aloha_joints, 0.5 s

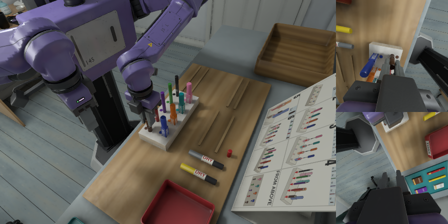R joints 146 61 56 125 -25 -110 5, 384 -226 227, 0 0 -100, 100 -6 0, 25. L joints 110 7 74 96 -44 -90 31, 412 -66 102, 0 0 -100, -98 -19 0, 16. Torso joints 658. Base. Camera 773 -312 610, -49 46 -74, 74 67 -7
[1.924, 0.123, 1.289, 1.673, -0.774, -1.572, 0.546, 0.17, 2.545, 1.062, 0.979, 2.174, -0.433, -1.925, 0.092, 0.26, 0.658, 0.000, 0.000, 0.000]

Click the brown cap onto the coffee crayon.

[1.910, 0.117, 1.273, 1.668, -0.794, -1.550, 0.536, 0.00, 2.540, 1.060, 0.979, 2.169, -0.435, -1.924, 0.088, 0.26, 0.657, 0.000, 0.000, 0.000]
